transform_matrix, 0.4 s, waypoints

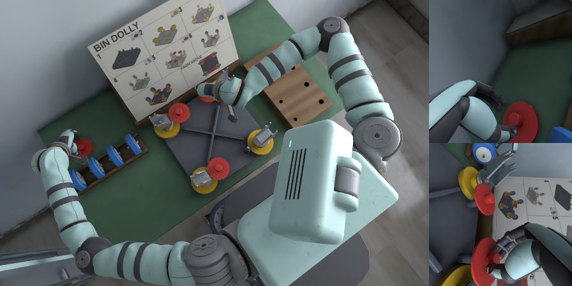R 504 -44 101, 32 -30 -90, 71 71 1, 15, tips 13 25 104, 20 52 105, 6 53 105. L 613 411 42, 0 0 -100, -92 39 0, 32, tips 12 -17 104, 20 -61 105, 6 -62 105. Base. Camera 125 196 1089, 22 -15 -96, -57 -82 0
right matrix: -0.633 0.707 0.315 0.504 0.642 0.707 -0.297 -0.044 -0.433 0.014 -0.901 0.101; gripper: 0.015; thumb: 0.013 0.025 0.104; index: 0.020 0.052 0.105; middle: 0.006 0.053 0.105
left matrix: -0.385 -0.923 -0.002 0.613 -0.923 0.385 0.001 0.411 0.000 0.003 -1.000 0.042; gripper: 0.032; thumb: 0.012 -0.017 0.104; index: 0.020 -0.061 0.105; middle: 0.006 -0.062 0.105
base: 0.000 0.000 0.000

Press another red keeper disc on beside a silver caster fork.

right matrix: -0.636 0.708 0.307 0.504 0.647 0.706 -0.287 -0.044 -0.420 0.016 -0.907 0.094; gripper: 0.000; thumb: 0.014 0.037 0.100; index: 0.019 0.047 0.104; middle: 0.005 0.047 0.103
left matrix: -0.385 -0.923 -0.002 0.613 -0.923 0.385 0.002 0.411 -0.001 0.003 -1.000 0.042; thumb: 0.013 -0.018 0.104
